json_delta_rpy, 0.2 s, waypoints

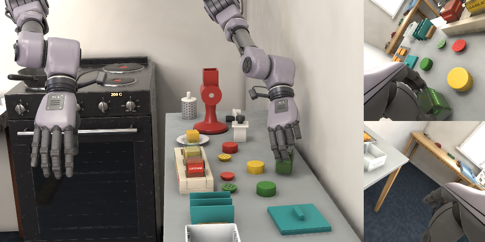R 621 41 984, 0 0 -100, 100 0 0, 96, tips 15 -12 123, 26 105 124, 5 106 125, -16 106 122, -40 102 103. L 388 535 893, 8 25 -97, -94 35 1, 38, tips 15 -21 124, 23 -74 125, 5 -74 125, -11 -40 63, -27 -38 58. Base. Camera 1567 254 1352, -96 2 -30, 3 100 -2

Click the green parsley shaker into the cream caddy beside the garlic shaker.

{"right": {"position": {"x": 0.0, "y": -0.2, "z": -0.1}}, "left": {"position": {"x": -10.5, "y": -19.7, "z": 20.0}, "rotation": {"roll": 0.0, "pitch": 0.0, "yaw": -6.5}, "grip": 0.24, "thumb": {"thumb_x": 4.0, "thumb_y": -37.0, "thumb_z": -13.0}, "index": {"index_x": -2.0, "index_y": 20.0, "index_z": -5.0}, "middle": {"middle_x": 0.0, "middle_y": 19.0, "middle_z": -7.0}, "ring": {"ring_x": 0.0, "ring_y": 0.0, "ring_z": -4.7}, "little": {"little_x": 0.0, "little_y": 0.0, "little_z": -2.8}}, "base": {"forward": -0.2, "left": 0.0, "turn_left": 0.0}}
